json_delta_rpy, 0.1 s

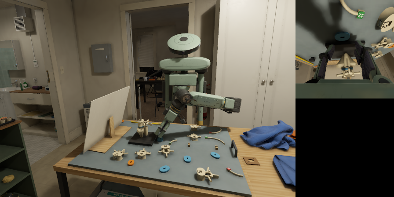R 625 -89 928, 11 -53 -84, 99 3 11, 59. Base. Camera 1514 111 1355, -93 -28 -24, -28 96 -4

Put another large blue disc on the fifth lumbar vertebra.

{"arm": {"position": {"x": -0.4, "y": -0.2, "z": -4.0}, "rotation": {"roll": 0.1, "pitch": 0.2, "yaw": -0.5}}}
